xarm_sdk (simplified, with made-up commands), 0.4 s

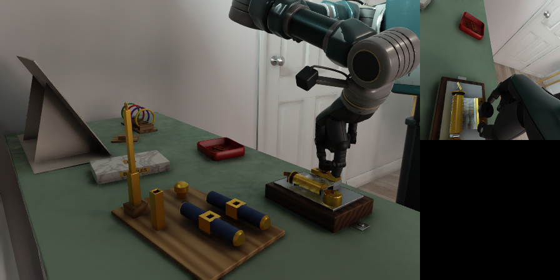R 398 9 917, 0 1 -100, -50 -87 -1, 23, tips 14 20 124, 15 73 125, 7 43 74, -10 41 65, -21 40 59. Base. Camera 905 354 1143, -55 -79 -29, -82 58 -2
arm.set_servo_cartesian([397.8, 8.6, 916.8, -179.6, 0.0, -30.0])
arm.set_gripper_position(204)
arm.move_thumb(14.4, 19.9, 124.3)
arm.move_index(15.4, 73.0, 125.2)
arm.move_middle(6.5, 43.0, 73.9)
arm.move_ring(-10.1, 40.7, 65.1)
arm.move_little(-21.3, 39.6, 59.2)
base.move(0.0, 0.0, 0.0)

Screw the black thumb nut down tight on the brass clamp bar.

arm.set_servo_cartesian([398.4, 7.9, 917.0, -179.9, -0.4, 23.3])
arm.set_gripper_position(206)
arm.move_thumb(14.2, 20.0, 124.4)
arm.move_index(15.5, 72.1, 125.2)
arm.move_middle(6.5, 43.5, 73.3)
arm.move_ring(-10.0, 40.6, 66.2)
arm.move_little(-21.2, 39.7, 59.3)
